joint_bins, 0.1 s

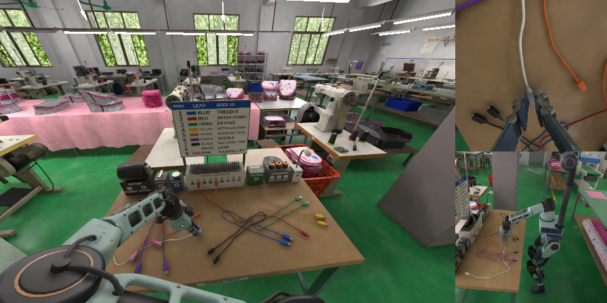R joints -86 64 -62 106 47 51 79, 417 229 40, 10 -32 -94, 96 30 0, 13. Torso joints 365. Base. Head -6 32. Camera 10 126 723, 84 -9 -53, -10 -99 0

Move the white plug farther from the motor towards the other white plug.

119 121 128 131 123 122 116 1 128 128 128 128 128 128
